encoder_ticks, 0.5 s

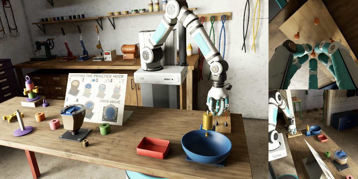R joints -59 33 110 0 37 61, 316 432 50, 0 0 -100, 100 -3 0, 20, tips 0 -18 146, 17 -6 147, 11 15 147, -11 15 146, -17 -6 147. Torso joints 681. Base. Camera 1463 436 596, -87 -37 -33, -36 93 -9
1373,2425,3298,2048,2469,2743,20,0,-18,146,17,-6,147,11,15,147,-11,15,146,-17,-6,147,681,0,0,2048

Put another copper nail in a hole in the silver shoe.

1373,2425,3297,2048,2469,2743,0,0,-11,146,7,-2,147,5,6,147,-6,8,147,-9,-3,146,681,0,0,2048
